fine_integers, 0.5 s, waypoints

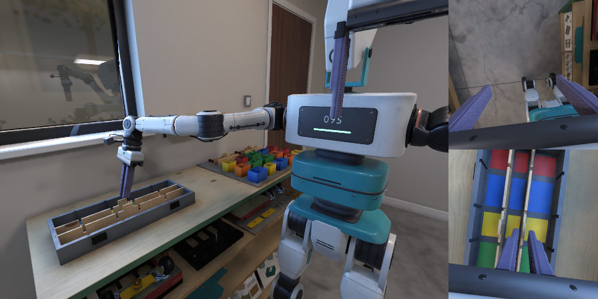R 541 -575 90, 26 -2 -96, -3 -100 1, 18. L 414 150 413, 0 0 -100, 0 -100 0, 128. Base. Camera 793 185 443, -70 -67 -26, -69 73 -2
54090,-57490,8996,31004,-474,4175,1842,41441,15005,41306,-31410,-16,4,12800,0,0,0

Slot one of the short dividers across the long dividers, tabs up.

34326,-55514,11111,29872,-6316,4245,4642,41434,15024,41303,-31415,-16,-1,12800,-16,1,0
